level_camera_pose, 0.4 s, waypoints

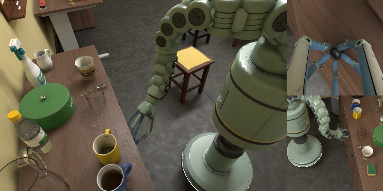R -73 761 410, -43 67 -60, -57 31 76, 32, tips 0 -22 192, 17 -6 192, 11 15 191, -15 21 192, -17 -6 190. Camera 851, -3 74 67, 100 4 0
R482690352457567440443531576032t500500500i500500500m500500500r500500500l500500500

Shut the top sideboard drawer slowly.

R492685361456567440443531576066t500482499i522493499m512517500r490515500l479493501
